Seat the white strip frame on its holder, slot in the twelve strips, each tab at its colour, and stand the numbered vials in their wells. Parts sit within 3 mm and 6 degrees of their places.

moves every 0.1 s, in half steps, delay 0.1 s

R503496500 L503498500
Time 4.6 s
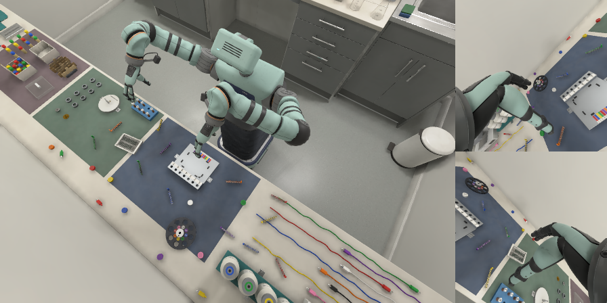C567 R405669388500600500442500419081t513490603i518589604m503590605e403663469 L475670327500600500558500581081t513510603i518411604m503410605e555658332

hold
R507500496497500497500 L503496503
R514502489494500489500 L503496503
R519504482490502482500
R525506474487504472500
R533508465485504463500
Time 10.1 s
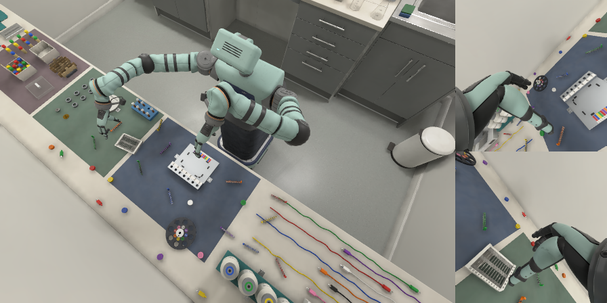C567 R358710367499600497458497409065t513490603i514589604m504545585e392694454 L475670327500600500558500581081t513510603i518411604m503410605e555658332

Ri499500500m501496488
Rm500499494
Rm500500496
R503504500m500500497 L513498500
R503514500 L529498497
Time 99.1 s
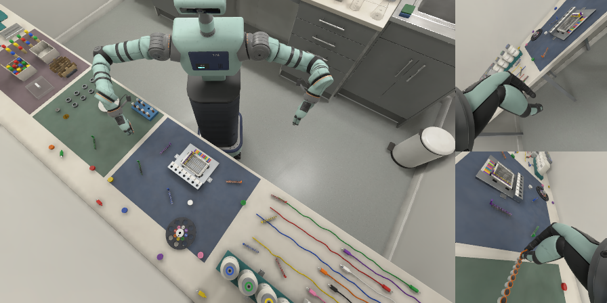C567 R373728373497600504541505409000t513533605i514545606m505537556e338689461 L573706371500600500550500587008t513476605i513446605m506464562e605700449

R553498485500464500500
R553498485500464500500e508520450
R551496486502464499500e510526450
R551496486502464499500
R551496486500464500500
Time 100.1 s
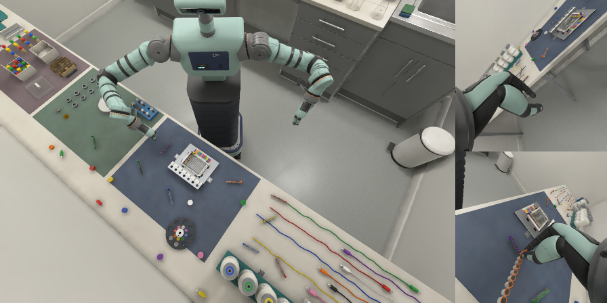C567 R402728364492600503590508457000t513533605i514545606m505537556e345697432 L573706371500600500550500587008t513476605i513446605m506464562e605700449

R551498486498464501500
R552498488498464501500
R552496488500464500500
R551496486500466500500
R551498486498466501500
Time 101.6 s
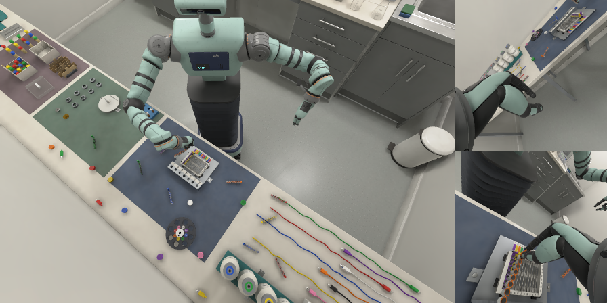C567 R446730350491599492581512557000t513533605i514545606m505537556e384700391 L573706371500600500550500587008t513476605i513446605m506464562e605700449

R529534494497466500500
R514536499497474500500
R503530500500482500500
R498516501500490500500
R500506503
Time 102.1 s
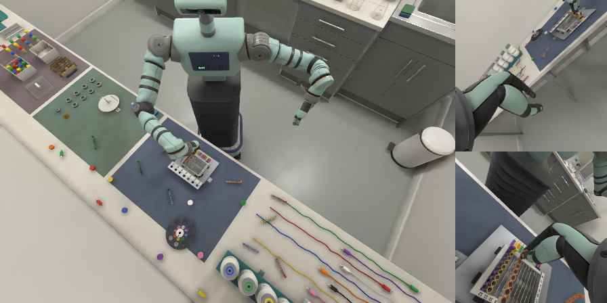C567 R451739348493599490564512575000t513533605i514545606m505537556e395702388 L573706371500600500550500587008t513476605i513446605m506464562e605700449

hold
hold
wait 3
R496496501
hold
hold
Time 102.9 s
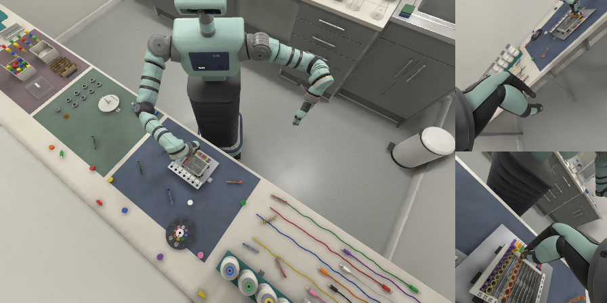C567 R451740348493599489564513576000t513533605i514545606m505537556e396703388 L573706371500600500550500587008t513476605i513446605m506464562e605700449

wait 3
Rt499506498i501492497
hold
hold
R498500504
R497502505502498499500
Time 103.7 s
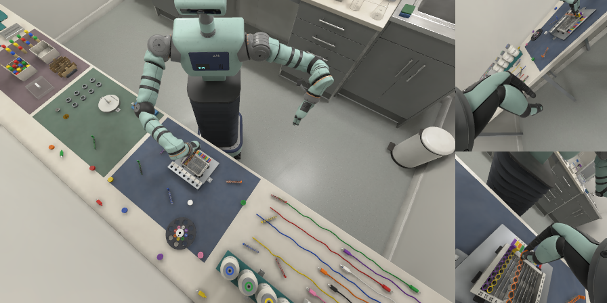C567 R451740348493599489564513576000t511532605i514544606m505537556e396703388 L573706371500600500550500587008t513476605i513446605m506464562e605700449

R497506505497498500500t502507498i501494498
R497510505494500502500
R494512505495500504500
R494510505497500503500
R498510504497500503500
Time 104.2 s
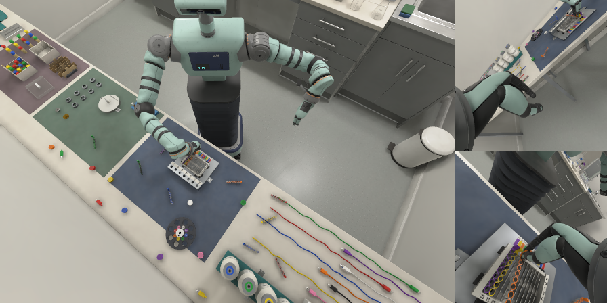C567 R451743349491599487563515576000t512532605i514545606m505537556e395705389 L573706371500600500550500587008t513476605i513446605m506464562e605700449

R503508503
R503504503502500499500
R499500506506500495500
R498496504511500491500
R496496501514500489500
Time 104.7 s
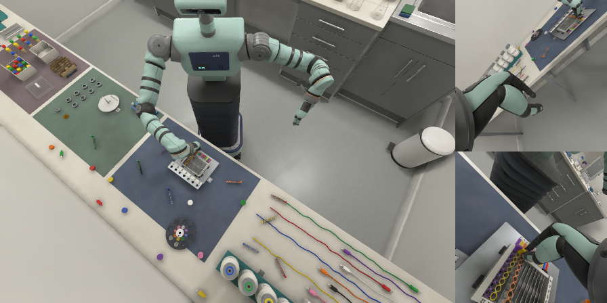C567 R451745350492599488563514576000t512532605i514545606m505537556e395706389 L573706371500600500550500587008t513476605i513446605m506464562e605700449

R496496498517500486500
R495496497520500486500
R493496495520500486500
R493496495515500487500
R496498498509500492500
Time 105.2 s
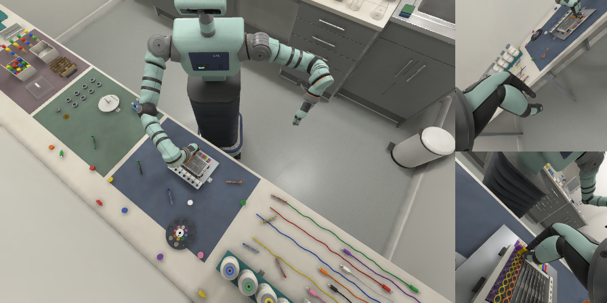C567 R451745349504600505564493577000t512533605i514545606m505537556e398705388 L573706371500600500550500587008t513476605i513446605m506464562e605700449

hold
hold
hold
hold
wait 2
R498498504497498503500
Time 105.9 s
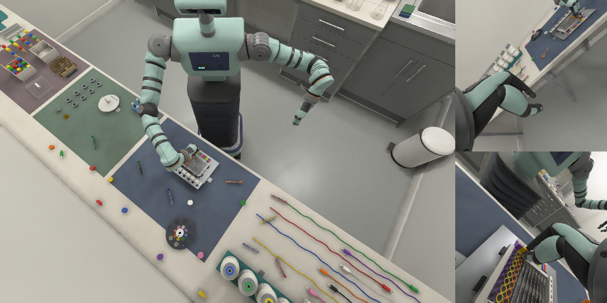C567 R450745348508599509564488576000t512533605i514545606m505537556e399704388 L573706371500600500550500587008t513476605i513446605m506464562e605700449

R501498507494498505500
R502498506497498503500
R500498503502498499500
R498498501508500494500
R497498500511500491500
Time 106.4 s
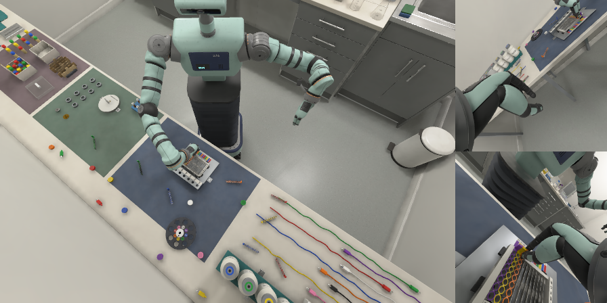C567 R451745349506599508563489577000t513533605i514545606m505537556e399704388 L573706371500600500550500587008t513476605i513446605m506464562e605700449

R496498498512500490500
R495498497511500491500
R494498499506500495500
R496498501503500497500
hold
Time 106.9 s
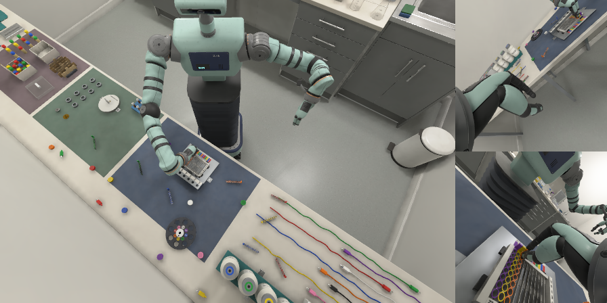C567 R450745348513598517562478576000t513533605i514546606m505537556e402703387 L573706371500600500550500587008t513476605i513446605m506464562e605700449

hold
hold
hold
Rt501503499i501496499
Rt500499500i500501500
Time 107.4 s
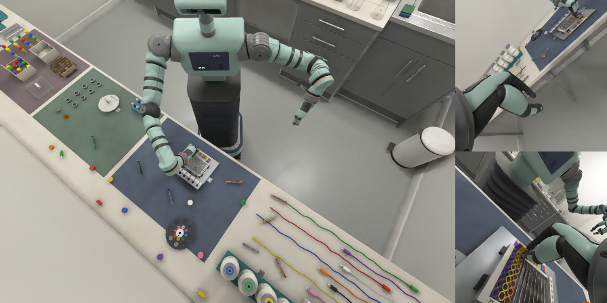C567 R450745348514598517561478576000t513533605i514546606m505537556e403703386 L573706371500600500550500587008t513476605i513446605m506464562e605700449

R497496503
Rt500498500i500501500
Rt500497500i500502500
Rt500496500i499503500
Rt500492500i499507499m500500502
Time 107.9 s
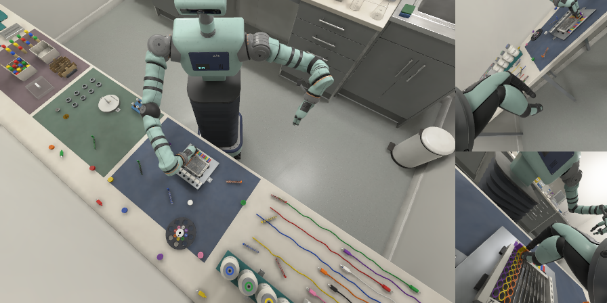C567 R450744348514598517561478576000t513531604i514548606m505537556e403703386 L573706371500600500550500587008t513476605i513446605m506464562e605700449

Rt500491500i499506499m500499503
Rt500492500i500504500m500498503
Rt500493500m500499503
Rm500500502
Rm500500502
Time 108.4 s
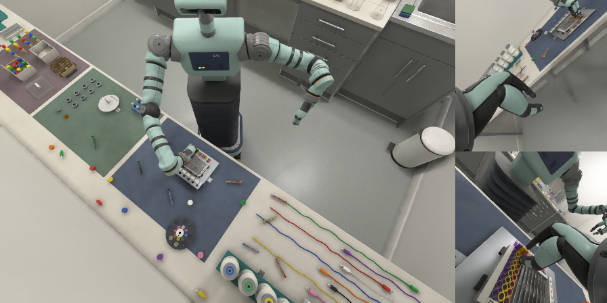C567 R450744348514598517561478576009t513523604i513554606m505535560e403703386 L573706371500600500550500587008t513476605i513446605m506464562e605700449

Rm500501502
Rt500498501
R500496503
R500482503t499499501
R493466504500504500500t499500501
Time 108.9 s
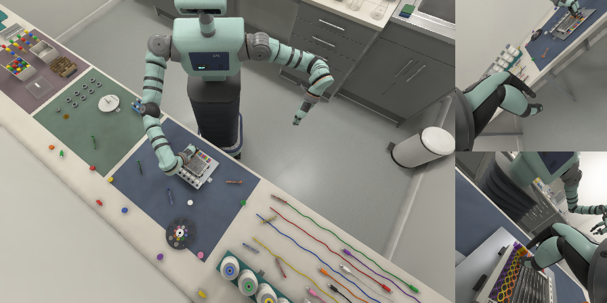C567 R450744348513598517561478576012t513521604i513554606m505536562e403703386 L573706371500600500550500587008t513476605i513446605m506464562e605700449

R479448507498516501500t500503500
R462442511498526501500t500504500
R437454518498532501500
R418472521498536501500e409514544
R412486519498536501500
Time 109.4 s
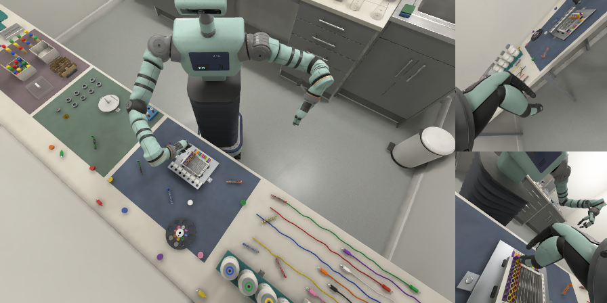C567 R440732350515598512577481561008t513524605i513554606m505536562e387701390 L573706371500600500550500587008t513476605i513446605m506464562e605700449

R410494520500536503500
R411498521500536503500
R413498520500536503500
R412498519500536503500
R412498519500536503500
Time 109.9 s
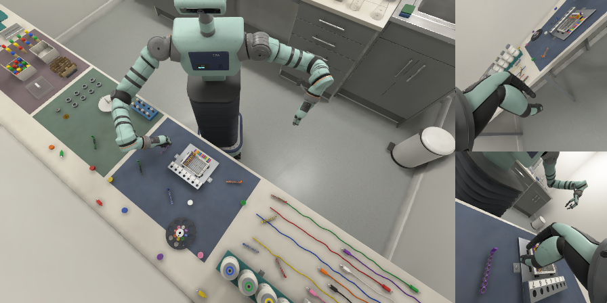C567 R415731355515599505594484531008t513525605i513554606m505536562e363704407 L573706371500600500550500587008t513476605i513446605m506464562e605700449

R413498520500536503500
R413498520498536504500
R413498520499536506500
R413498520501536504500e464488563
R413498520501536504500e470488561
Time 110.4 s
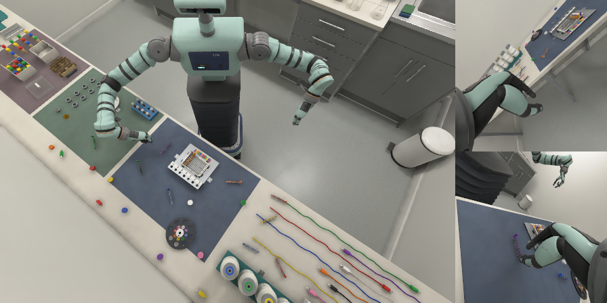C567 R391731360513599499599487496008t513525605i513554606m505536562e349700427 L573706371500600500550500587008t513476605i513446605m506464562e605700449

R414498519501536504500
R414496519500536503500
R414498519501536504500
R414498519501536504500
R414498519503536503500
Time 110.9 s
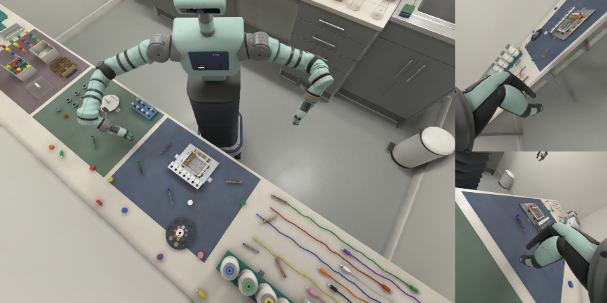C567 R366731365509600496592490462008t513525605i513554606m505536562e341696444 L573706371500600500550500587008t513476605i513446605m506464562e605700449

R413498520503536503500
R414496519501536504500
R414496519502536506500
R414498519504536505500
R414498519503536503500
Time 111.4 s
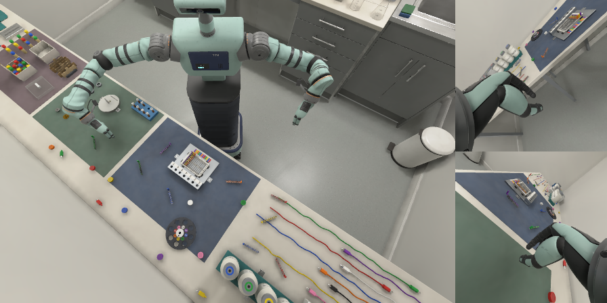C567 R342731371505600496573494432008t513525605i513554606m505536562e339690455 L572706371500600500550500587008t513476605i513446605m506464562e605700449

R414498519503536503500
R413498517503536503500
R415498516504536505500
R416502518504536505500
R423508517503534503500
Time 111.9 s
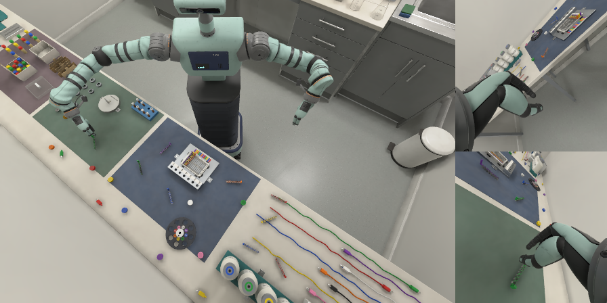C567 R317731375501600498545498411008t513525605i513554606m505536562e338688459 L572706371500600500550500587008t513476605i513446605m506464562e605700449

R441516513503528503500
R462520508503520503500
R484514506501510502500
R497502503500504500500
hold
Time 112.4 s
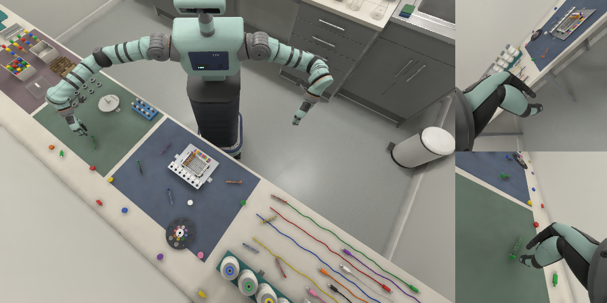C567 R305736378500600500528500404008t513525605i513554606m505536562e338689459 L572706371500600500550500587008t513476605i513446605m506464562e605700449

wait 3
R501498502
R504498502
R506496501
hold
hold
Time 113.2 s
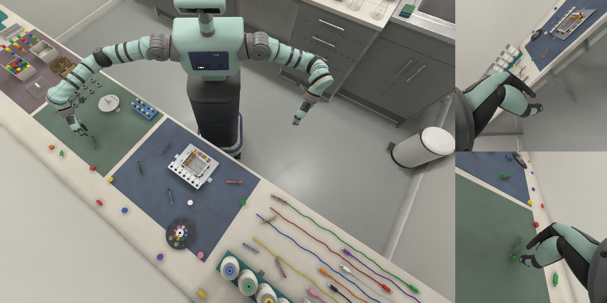C567 R306736378500600500527500404008t513525605i513554606m505536562e338689459 L572706371500600500550500587008t513476605i513446605m506464562e605700449

hold
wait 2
R501506504
R501518504
R501534504
R500544503
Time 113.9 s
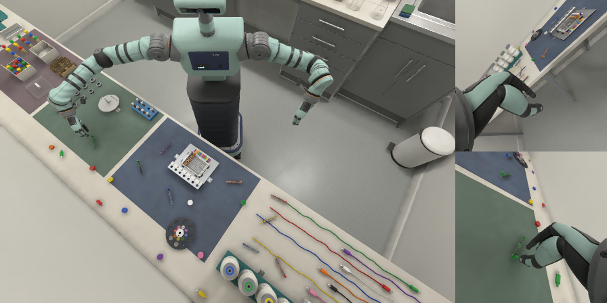C567 R306739378500600500527500404008t513525605i513554606m505536562e339690459 L572706371500600500550500587008t513476605i513446605m506464562e605700449

R501540502
R501528502
R501512502
R501502502
hold
